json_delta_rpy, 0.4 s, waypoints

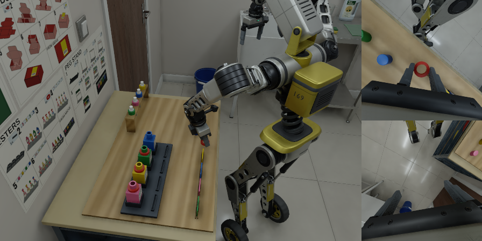R 389 -110 294, 0 0 -100, 0 100 0, 110. L 114 385 57, -8 -30 -95, -97 26 0, 37. Base. Camera -541 986 899, 62 -45 -64, -57 -82 2

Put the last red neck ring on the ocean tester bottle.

{"right": {"position": {"x": 0.4, "y": 0.5, "z": -0.2}}, "left": {"position": {"x": 39.6, "y": 76.1, "z": 62.7}, "rotation": {"roll": -0.1, "pitch": 0.0, "yaw": 0.0}, "grip": 0.25}, "base": {"forward": -0.5, "left": 0.0, "turn_left": 0.0}}
